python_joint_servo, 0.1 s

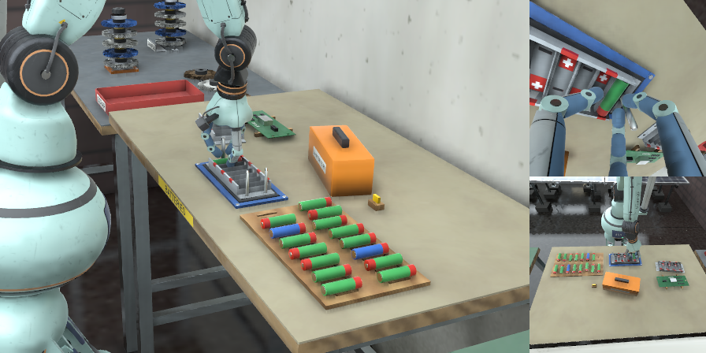R joints -3 23 129 38 24 -123, 360 81 40, 2 25 -97, -2 97 25, 23, tips 0 -30 147, 11 9 146, -13 9 145. Torso joints 289. Base. Camera -205 -1324 629, 39 83 -39, 91 -42 2
arm.servo_j([-0.045, 0.397, 2.259, 0.661, 0.415, -2.153])
arm.gripper.move(0.023)
arm.move_thumb(0.000, -0.030, 0.147)
arm.move_index(0.011, 0.009, 0.146)
arm.move_middle(-0.013, 0.009, 0.145)
torso.move(0.289)
base.move(0.000, 0.000, 0.000)

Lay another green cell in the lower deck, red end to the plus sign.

arm.servo_j([-0.045, 0.396, 2.260, 0.662, 0.414, -2.154])
arm.gripper.move(0.038)
arm.move_thumb(0.000, -0.028, 0.146)
arm.move_index(0.022, 0.013, 0.146)
arm.move_middle(-0.023, 0.013, 0.146)
